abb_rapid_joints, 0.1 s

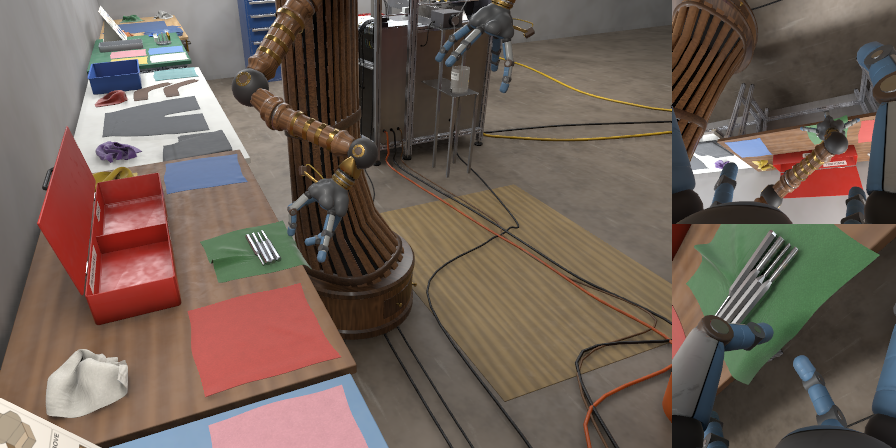R joints -68 -50 66 97 14 -103 -51, 274 -744 871, -42 -51 -75, 48 58 -66, 41, tips 0 -31 179, 146 0 158, 0 30 179, -146 0 157. L joints -1 84 -82 79 101 -89 -111, 561 -263 1240, -29 -18 -94, 94 -22 -25, 195, tips 0 110 179, 146 0 157, 0 -110 179, -146 0 157. Torso joints 531. Base. Camera 984 -1693 1599, -46 73 -51, 86 51 -3
T_ROB_R: MoveAbsJ [-68.2,-49.8,66.3,97.1,13.7,-103.1,-51.2], vmax, fine, tool0;
T_ROB_R: g_MoveTo 41.2;
T_ROB_R: Set_thumb [0.0,-30.5,179.0];
T_ROB_R: Set_index [145.8,-0.1,157.7];
T_ROB_R: Set_middle [0.1,30.3,179.0];
T_ROB_R: Set_ring [-146.5,-0.2,157.2];
T_ROB_L: MoveAbsJ [-1.2,83.6,-81.8,79.5,100.6,-88.8,-110.7], vmax, fine, tool0;
T_ROB_L: g_MoveTo 195.4;
T_ROB_L: Set_thumb [0.0,109.7,178.9];
T_ROB_L: Set_index [146.0,0.0,157.4];
T_ROB_L: Set_middle [0.0,-109.8,178.8];
T_ROB_L: Set_ring [-146.0,0.0,157.4];
Set_torso [531.3];
Set_base [0.0,0.0,0.0];

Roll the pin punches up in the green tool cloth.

T_ROB_R: MoveAbsJ [-70.1,-49.3,65.1,94.7,11.5,-104.2,-49.7], vmax, fine, tool0;
T_ROB_R: g_MoveTo 41.6;
T_ROB_R: Set_thumb [0.0,-30.7,178.9];
T_ROB_R: Set_index [146.2,-0.1,157.9];
T_ROB_R: Set_middle [0.1,30.2,179.0];
T_ROB_R: Set_ring [-146.4,-0.2,157.3];
T_ROB_L: MoveAbsJ [-1.2,83.6,-81.8,79.6,100.6,-88.8,-110.7], vmax, fine, tool0;
T_ROB_L: Set_index [145.7,0.0,158.2];
